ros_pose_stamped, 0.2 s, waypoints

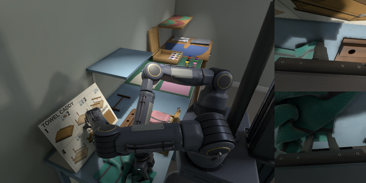R 267 202 17, -27 0 -96, 0 -100 0, 37. L 535 152 18, -23 0 -97, -1 -100 0, 0. Base. Camera 125 654 794, 34 -77 -54, -91 -41 0
right_pose: {position: {x: 0.2670, y: 0.2024, z: 0.0170}, orientation: {x: 0.990, y: 0.001, z: -0.138, w: 0.001}}
right_gripper: {position: 0.0372}
left_pose: {position: {x: 0.5355, y: 0.1519, z: 0.0185}, orientation: {x: 0.993, y: -0.004, z: -0.116, w: 0.000}}
left_gripper: {position: 0.0000}
base: {forward: 0.0000, left: 0.0000, turn_left: 0.000}

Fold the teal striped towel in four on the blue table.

right_pose: {position: {x: 0.2671, y: 0.2019, z: 0.0136}, orientation: {x: 0.991, y: 0.000, z: -0.137, w: 0.001}}
left_pose: {position: {x: 0.5335, y: 0.1527, z: 0.0353}, orientation: {x: 0.994, y: -0.004, z: -0.114, w: 0.000}}
left_gripper: {position: 0.0129}
base: {forward: 0.0000, left: -0.0004, turn_left: 0.000}
